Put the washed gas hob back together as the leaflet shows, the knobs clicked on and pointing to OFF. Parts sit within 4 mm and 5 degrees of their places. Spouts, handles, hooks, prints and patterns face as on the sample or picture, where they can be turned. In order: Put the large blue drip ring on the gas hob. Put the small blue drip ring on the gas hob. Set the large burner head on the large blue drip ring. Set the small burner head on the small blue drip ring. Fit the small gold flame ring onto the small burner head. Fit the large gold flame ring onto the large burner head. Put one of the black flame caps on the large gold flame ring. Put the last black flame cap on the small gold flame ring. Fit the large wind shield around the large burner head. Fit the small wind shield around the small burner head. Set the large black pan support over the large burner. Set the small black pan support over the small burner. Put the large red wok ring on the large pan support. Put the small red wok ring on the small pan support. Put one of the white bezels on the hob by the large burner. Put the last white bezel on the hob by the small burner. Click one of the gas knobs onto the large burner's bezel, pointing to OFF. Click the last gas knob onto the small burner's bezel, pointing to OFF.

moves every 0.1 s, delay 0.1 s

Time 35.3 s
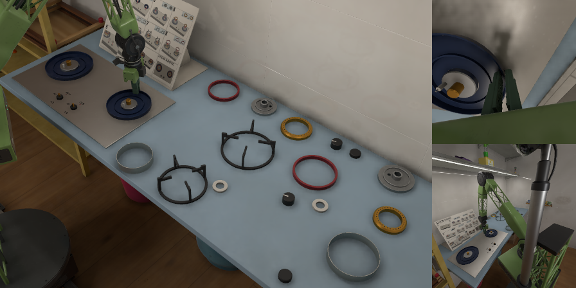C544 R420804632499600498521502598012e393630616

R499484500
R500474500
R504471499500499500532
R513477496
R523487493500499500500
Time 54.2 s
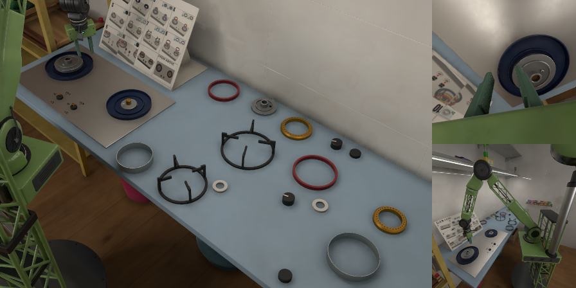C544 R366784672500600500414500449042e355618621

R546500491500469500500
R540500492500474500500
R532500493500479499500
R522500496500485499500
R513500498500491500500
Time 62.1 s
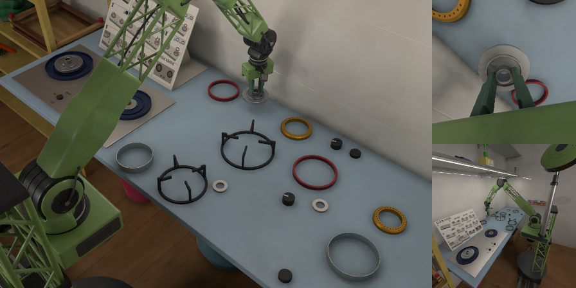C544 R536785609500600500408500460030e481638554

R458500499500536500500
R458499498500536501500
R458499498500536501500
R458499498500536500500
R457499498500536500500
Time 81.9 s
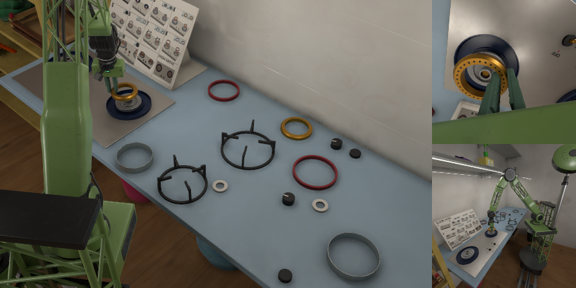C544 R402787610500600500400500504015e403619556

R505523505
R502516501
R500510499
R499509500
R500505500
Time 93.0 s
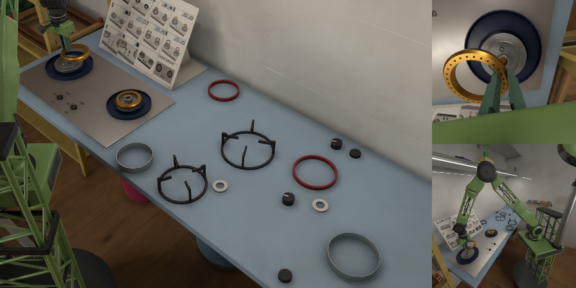C544 R339783680500600500417500555015e338622619

B506506507
hold
hold
hold
hold
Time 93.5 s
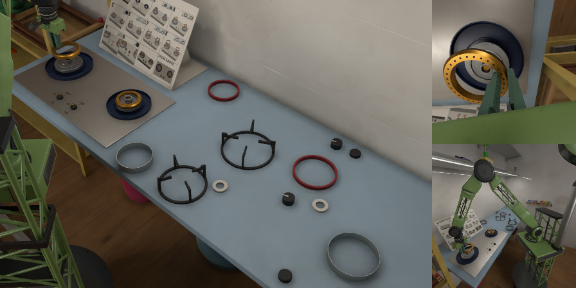C544 R332783683500600500415500553015e332622622

hold
hold
hold
R499505501
R498512501
R497521501
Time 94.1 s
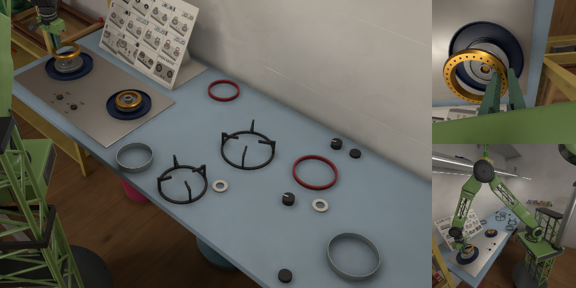C544 R331785684500600500415500553015e331622623

R498525501
R499521501
R500514500
R500509499
R500508500
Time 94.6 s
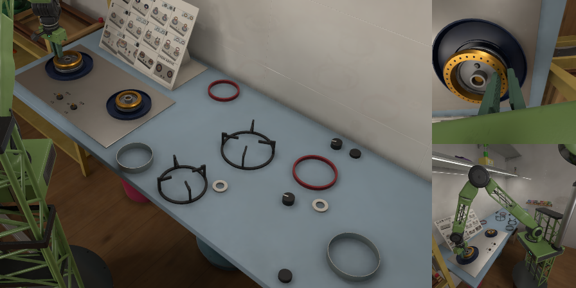C544 R330796684500600500415500553015e331629630

R500505500
hold
hold
hold
R500499500
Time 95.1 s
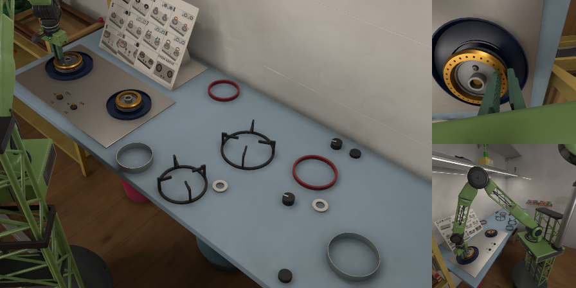C544 R330797684500600500415500553015e331631632

hold
hold
hold
R500500500500500500510
R500500500500500500506
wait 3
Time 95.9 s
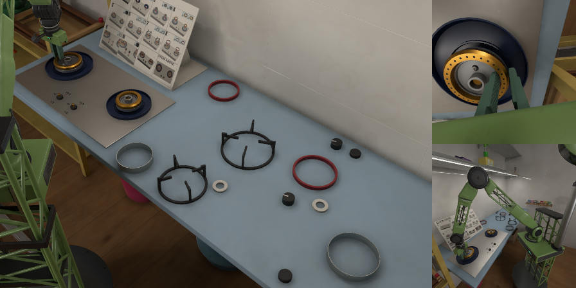C544 R330797684500600500415500553021e331631632

R500496500
R501489499
R503479498500499500500
R506471498500496500532
R515472494500488500500
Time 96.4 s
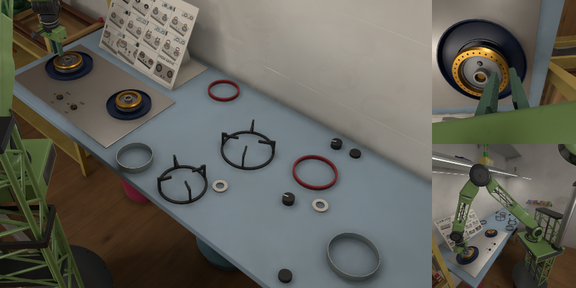C544 R331791684500600500415500552021e331628629

R527480489500480500500
R531490488500477500500
R528497488500479500500
R521500491500484500500
R514500494500490500500
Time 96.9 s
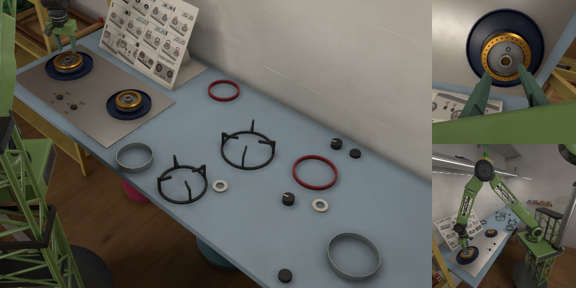C544 R345784678500600500402499519053e339620621

R506500497500495499500
hold
hold
hold
B499499499
B496497496
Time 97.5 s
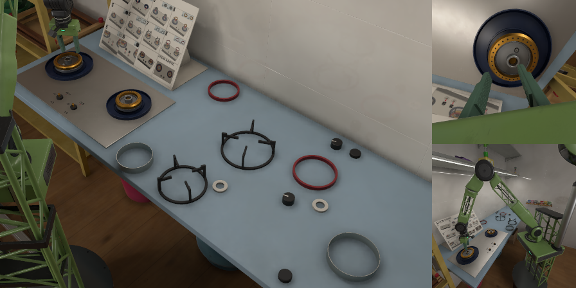C544 R347784677500600500401500512053e342620620

B492492491
B488487486
B482482480
B478477475
B474472471
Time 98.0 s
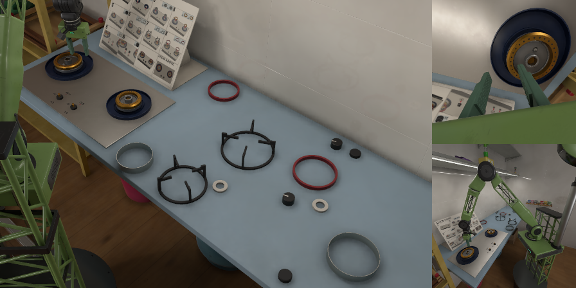C544 R360784671500600500401500517053e352620614

R501500500 B471467467
B468462463
B466457459
B465452455
B464448453
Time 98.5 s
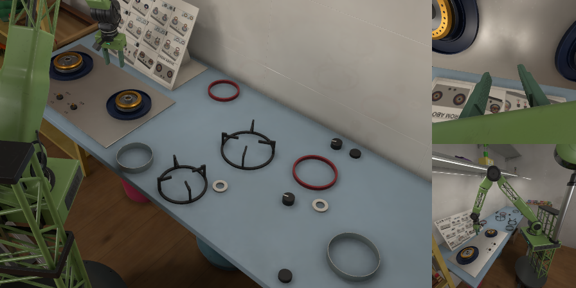C544 R403783650500600500404500529053e388620595

B464445451
B465441449
B466438448
B468436447
B471435447
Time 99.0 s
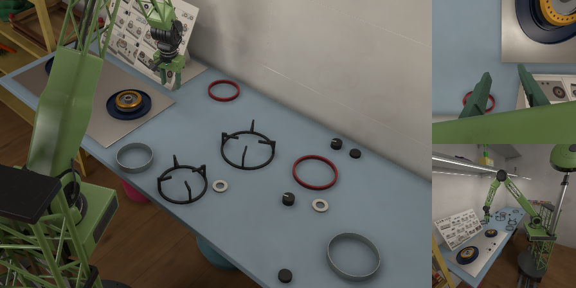C544 R463784613500600500412500547053e438620562

B474435448
B477435450
B481436451
B484439453
B486443455
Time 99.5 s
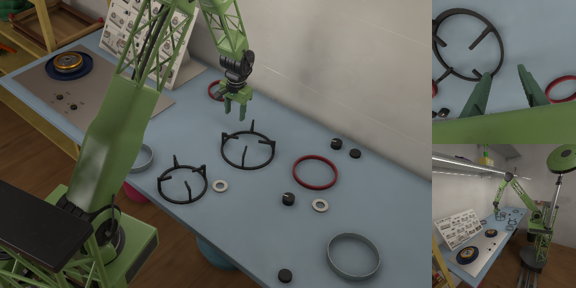C544 R523783569500600500423500563053e488620524

B490447459
B493451462
B495456466
B496462470
B497468475
